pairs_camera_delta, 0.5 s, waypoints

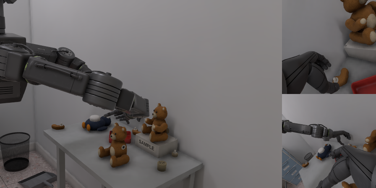R -132 89 1136, -90 29 33, 33 -5 94, 81, tips 13 -11 103, 18 87 105, 3 89 106, -11 90 102, -24 87 86. L -40 143 1379, 16 97 18, -94 20 -26, 46, tips 13 -10 104, 17 -68 105, 3 -69 106, -10 -69 102, -23 -71 92. Base. Camera 562, 6 -97 -25

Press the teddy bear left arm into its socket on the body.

R: position x=+0 y=+0 z=+0 thumb thumb_x=+0 thumb_y=+0 thumb_z=+1 index index_x=+0 index_y=+1 index_z=-1 middle middle_x=+0 middle_y=+0 middle_z=+0 ring ring_x=+1 ring_y=+0 ring_z=+0 little little_x=+0 little_y=+1 little_z=-1 | L: position x=+2 y=+5 z=+0 rotation rx=-1.3 ry=-0.8 rz=+0.7 grip=+1 thumb thumb_x=+0 thumb_y=+0 thumb_z=+0 index index_x=+0 index_y=-1 index_z=+0 middle middle_x=+0 middle_y=+0 middle_z=+0 little little_x=+0 little_y=+0 little_z=+0
